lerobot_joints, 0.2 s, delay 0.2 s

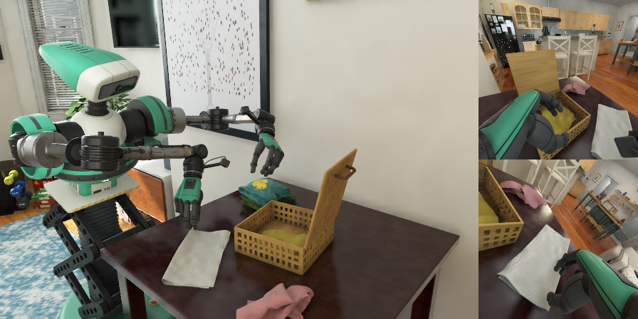R joints 111 -9 -104 87 77 -110 150, 454 82 800, 3 -5 -100, 54 -84 5, 42, tips 15 19 124, 23 75 125, 6 75 125, -10 40 66, -21 39 60. L joints 57 79 -33 104 112 -50 13, 565 269 941, 0 -63 -78, -97 18 -14, 40, tips 15 -19 124, 24 -74 125, 6 -74 125, -10 -40 66, -21 -39 60. Torso joints 140. Camera 1264 -603 1352, -63 71 -32, 75 66 -3
{"right_j1.pos": 111.0, "right_j2.pos": -8.5, "right_j3.pos": -104.3, "right_j4.pos": 86.7, "right_j5.pos": 76.8, "right_j6.pos": -110.4, "right_j7.pos": 149.6, "right_grip.pos": 43, "right_thumb_x.pos": 14.9, "right_thumb_y.pos": 18.6, "right_thumb_z.pos": 124.1, "right_index_x.pos": 23.3, "right_index_y.pos": 75.4, "right_index_z.pos": 124.9, "right_middle_x.pos": 6.2, "right_middle_y.pos": 75.3, "right_middle_z.pos": 125.2, "right_ring_x.pos": -9.9, "right_ring_y.pos": 40.1, "right_ring_z.pos": 65.8, "right_little_x.pos": -21.0, "right_little_y.pos": 39.1, "right_little_z.pos": 59.6, "left_j1.pos": 57.0, "left_j2.pos": 78.6, "left_j3.pos": -32.9, "left_j4.pos": 103.8, "left_j5.pos": 112.3, "left_j6.pos": -50.0, "left_j7.pos": 12.6, "left_grip.pos": 42, "left_thumb_x.pos": 14.8, "left_thumb_y.pos": -19.2, "left_thumb_z.pos": 123.9, "left_index_x.pos": 24.1, "left_index_y.pos": -74.5, "left_index_z.pos": 125.3, "left_middle_x.pos": 6.2, "left_middle_y.pos": -74.1, "left_middle_z.pos": 125.1, "left_ring_x.pos": -9.9, "left_ring_y.pos": -40.1, "left_ring_z.pos": 65.9, "left_little_x.pos": -21.0, "left_little_y.pos": -38.9, "left_little_z.pos": 59.9, "t1.pos": 139.8}

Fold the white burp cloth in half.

{"right_j1.pos": 106.1, "right_j2.pos": -7.5, "right_j3.pos": -103.1, "right_j4.pos": 86.1, "right_j5.pos": 73.1, "right_j6.pos": -111.8, "right_j7.pos": 151.2, "right_grip.pos": 43, "right_thumb_x.pos": 15.0, "right_thumb_y.pos": 18.4, "right_thumb_z.pos": 124.1, "right_index_x.pos": 23.2, "right_index_y.pos": 75.5, "right_index_z.pos": 124.9, "right_middle_x.pos": 6.2, "right_middle_y.pos": 75.4, "right_middle_z.pos": 125.2, "right_ring_x.pos": -9.9, "right_ring_y.pos": 40.0, "right_ring_z.pos": 66.3, "right_little_x.pos": -20.7, "right_little_y.pos": 39.0, "right_little_z.pos": 59.7, "left_j1.pos": 57.1, "left_j2.pos": 78.6, "left_j3.pos": -32.8, "left_j4.pos": 103.9, "left_j5.pos": 112.3, "left_j6.pos": -50.1, "left_j7.pos": 12.7, "left_grip.pos": 42, "left_thumb_x.pos": 14.9, "left_thumb_y.pos": -19.0, "left_thumb_z.pos": 123.9, "left_index_x.pos": 24.1, "left_index_y.pos": -74.6, "left_index_z.pos": 125.3, "left_middle_x.pos": 6.2, "left_middle_y.pos": -74.1, "left_middle_z.pos": 125.0, "left_ring_x.pos": -10.0, "left_ring_y.pos": -40.1, "left_ring_z.pos": 65.7, "left_little_x.pos": -20.7, "left_little_y.pos": -38.9, "left_little_z.pos": 60.0, "t1.pos": 139.2}
